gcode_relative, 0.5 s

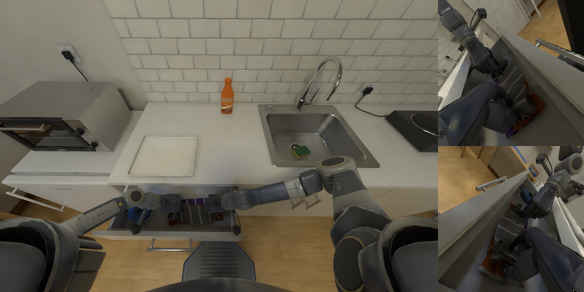R 307 24 791, 15 1 -99, 1 100 1, 22, tips 15 22 124, 15 74 125, 6 44 74, -10 40 66, -21 39 60. L 308 208 791, 15 -2 -99, 1 100 -2, 0, tips 16 -39 121, 17 -61 123, 6 -43 70, -9 -40 61, -21 -40 55. Base. Head 0 52. Camera 108 1 1540, 62 0 -78, 0 -100 0

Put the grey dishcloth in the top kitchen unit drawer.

T1 G91 G1 X0.1 Y-1.1 Z0.1 A0.0 B0.0 C0.0 S22.5
T1 M100 (index) 0.6 -1.1 0.1
T2 G91 G1 X0.0 Y1.9 Z-0.3 A0.0 B0.0 C0.0 S6.0
T2 M100 (thumb) -0.9 3.9 2.0
T2 M100 (index) -1.2 -2.8 1.1
T2 M100 (middle) 0.1 -0.8 -0.2
T2 M100 (ring) -0.7 -0.7 -0.6
T2 M100 (little) -1.3 -1.3 0.0
